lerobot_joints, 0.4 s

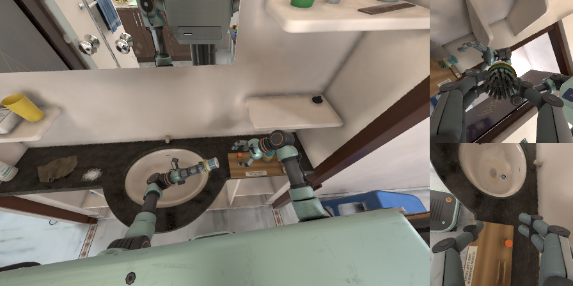R joints 2 15 104 49 -86 -4, 484 -174 965, 25 57 -78, 93 8 36, 60, tips 0 -39 145, 12 38 146, -12 38 147. L joints 7 -2 58 108 -96 37, 419 2 1011, 3 -93 36, -49 30 82, 39, tips 0 28 145, 12 -28 146, -12 -27 146. Torso joints 853. Base. Camera 125 -11 1604, 57 -8 -82, -14 -99 0
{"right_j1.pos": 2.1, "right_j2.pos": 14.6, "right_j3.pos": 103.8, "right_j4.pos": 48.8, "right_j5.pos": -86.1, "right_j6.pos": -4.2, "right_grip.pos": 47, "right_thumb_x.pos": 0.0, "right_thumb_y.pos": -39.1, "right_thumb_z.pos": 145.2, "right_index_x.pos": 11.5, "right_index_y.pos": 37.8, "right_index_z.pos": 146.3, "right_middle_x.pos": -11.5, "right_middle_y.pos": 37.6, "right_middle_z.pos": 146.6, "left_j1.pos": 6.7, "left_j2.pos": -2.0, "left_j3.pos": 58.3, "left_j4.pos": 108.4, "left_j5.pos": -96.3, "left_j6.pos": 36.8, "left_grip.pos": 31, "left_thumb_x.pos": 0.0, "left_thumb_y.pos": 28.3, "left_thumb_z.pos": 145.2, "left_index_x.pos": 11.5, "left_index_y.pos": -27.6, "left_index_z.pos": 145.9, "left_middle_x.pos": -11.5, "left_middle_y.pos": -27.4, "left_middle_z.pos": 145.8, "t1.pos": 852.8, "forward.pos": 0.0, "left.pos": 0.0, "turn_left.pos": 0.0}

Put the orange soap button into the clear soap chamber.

{"right_j1.pos": 2.0, "right_j2.pos": 12.0, "right_j3.pos": 103.1, "right_j4.pos": 37.7, "right_j5.pos": -84.0, "right_j6.pos": -44.9, "right_grip.pos": 48, "right_thumb_x.pos": 0.0, "right_thumb_y.pos": -39.4, "right_thumb_z.pos": 145.2, "right_index_x.pos": 11.5, "right_index_y.pos": 38.1, "right_index_z.pos": 146.4, "right_middle_x.pos": -11.5, "right_middle_y.pos": 37.7, "right_middle_z.pos": 146.7, "left_j1.pos": 7.6, "left_j2.pos": -1.9, "left_j3.pos": 57.4, "left_j4.pos": 108.0, "left_j5.pos": -96.9, "left_j6.pos": 86.7, "left_grip.pos": 19, "left_thumb_x.pos": 0.0, "left_thumb_y.pos": 5.1, "left_thumb_z.pos": 137.3, "left_index_x.pos": 11.5, "left_index_y.pos": -8.5, "left_index_z.pos": 140.2, "left_middle_x.pos": -11.5, "left_middle_y.pos": -9.3, "left_middle_z.pos": 140.6, "t1.pos": 852.8, "forward.pos": -0.1, "left.pos": 0.2, "turn_left.pos": 0.0}
